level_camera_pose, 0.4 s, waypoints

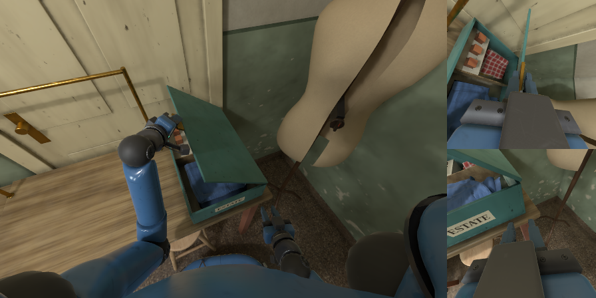R 171 674 217, -8 51 86, 99 0 10, 30. L -163 419 442, 17 42 89, 59 -77 25, 15. Base. Head -6 53. Camera 751, 0 79 61, 100 0 0
R543668304492551586599500510030 L459605360517542589559423525015 B500500500 E500500

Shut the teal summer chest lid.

L453613358522536591550416521014
